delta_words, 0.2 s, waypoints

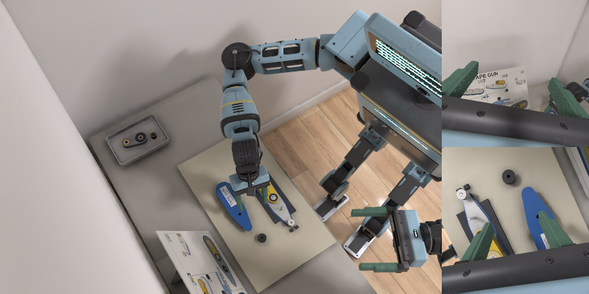R 78 1352 505, 13 91 -39, -95 0 -31, 70. L 283 964 278, -100 7 1, 2 11 99, 110. Base. Camera 1444, -1 89 46, 100 2 0

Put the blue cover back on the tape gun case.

R left 48 down 10 away 17 ccw 10 L right 0 B500500500
